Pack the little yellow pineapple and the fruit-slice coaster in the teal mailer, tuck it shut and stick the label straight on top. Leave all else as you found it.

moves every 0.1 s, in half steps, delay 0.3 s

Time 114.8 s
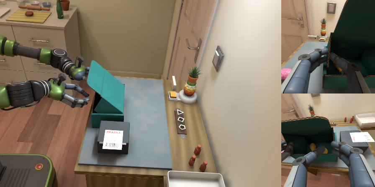C538 R452648427585549518516508402015t500484645i512516646m488516646e328616365 L465658472598520499499500400000t500509644i512494646m488492645e330617482

R469442536506494543500t500499501
R477446536506494543500t500499500
R485450536506494543500
R497454536506494545500
R510458537506494545500 Li500511496m500504499
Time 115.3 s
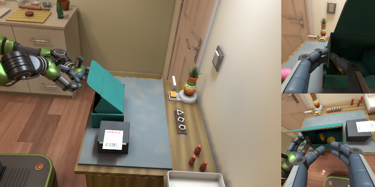C538 R444637434566571523515517403014t500484646i512515646m488515646e333617367 L465658472598520499499500400000t500509644i512494646m488492645e330617482

R524462539506492545500
R533466541506492543500
R538470538505492538500
R539476534504494534500
R527484523503496523500
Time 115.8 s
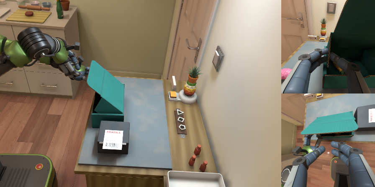C538 R446627444534589529513526404014t500484645i512515646m488515646e357617378 L465658472598520499499500400000t500509644i512494646m488493645e330617482

hold
hold
hold
hold
R509508498
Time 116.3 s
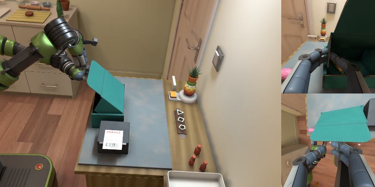C538 R451624449518593532511530405014t500484645i512515646m488515646e371614384 L465658472598520499499500400000t500509644i512494646m488493645e329617482

R519516498
R523522499
R516522500
R506520499
R499516498 Lt500493497i500508497m500503499
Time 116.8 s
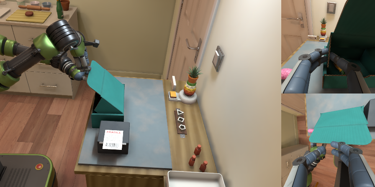C538 R453626449518593532511530405014t500484645i512515646m488515646e372614384 L465658472598520499499500400000t500509644i512494646m488493645e330617482

L498500500t500498499i500503499m500501500
Lt500501500i500499500m500499500
L500500500t500502500i500498500m500498500
L496498501t500503500i500497500m500496500
R498502500 L479494501t500504500i500496500m500495500
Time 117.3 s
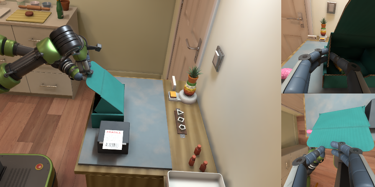C538 R454629449518593532511530405015t500483645i512515646m488515646e372614384 L465658472598521499498500400000t500510645i512493646m488492645e330617482

Rt500501500 L459486500500502502500t500508500i500490500m500492501
L447480506496506509500m500493501
L452474513492510517500
L470468530488514526500
L489464547486516532500m500498500
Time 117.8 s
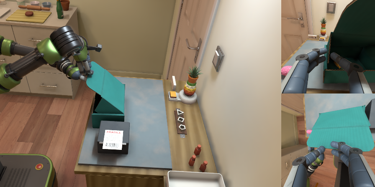C538 R455629449518593532511530405014t500484645i512515646m488515646e372614383 L459657472597523497497499400015t500518645i512485646m488485646e324617481

L515460559487516536500
L535460562487516538500
L555462554488514540500
L571466539490512543500
L585474514492510543500
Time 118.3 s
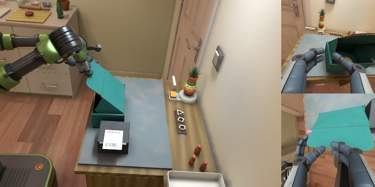C538 R454629449518593532511530405014t500484645i512515646m488515646e372614384 L458649482588544482487487402020t500520645i512482646m488482646e330617480

L595480488492508543500
L599492456494506542500
L597502431494504542500
Rt500500501 L585514411497502538500
L573520400497502536500
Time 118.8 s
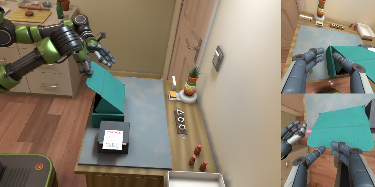C538 R454629449518593532511530405014t500484645i512515646m488515646e371614383 L477645484567568472486475404021t500520645i512482646m488482646e360616490

L561528391498502534500
L553532389498504533500
L544538385498504533500
L537540388499504531500
L526542401498502526500
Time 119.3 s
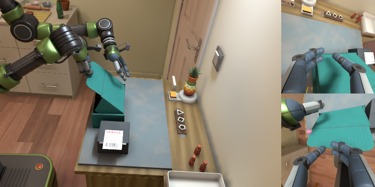C538 R454629449518593532511530405014t500484646i512515646m488515646e371614383 L493651462544584469492469405021t500520645i512482646m488482646e384607488

L517542422499502520500
Rt500500499 L501540453
L491534479
L485522494
L490508500500500500500
